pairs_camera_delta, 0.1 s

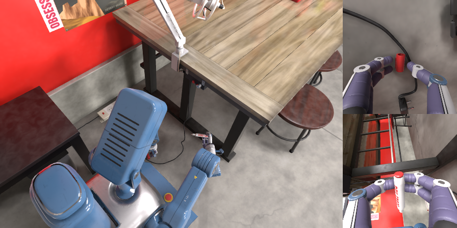R 214 123 1368, -7 -80 60, -11 61 79, 10, tips 0 -15 128, 12 12 129, -12 13 130. L -163 292 1589, -20 63 75, -91 16 -38, 30, tips 0 24 145, 12 -23 147, -12 -23 146. Camera 1491, 3 -58 -81

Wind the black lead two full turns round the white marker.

R: position x=+0 y=+0 z=+0 grip=-10 thumb thumb_x=+0 thumb_y=+18 thumb_z=-10 index index_x=+0 index_y=-16 index_z=-10 middle middle_x=+0 middle_y=-18 middle_z=-10 | L: position x=+0 y=+2 z=+2 rotation rx=+0.1 ry=+0.1 rz=+0.0 grip=+1 thumb thumb_x=+0 thumb_y=+0 thumb_z=+1 index index_x=+0 index_y=+0 index_z=+0 middle middle_x=+0 middle_y=+0 middle_z=+0
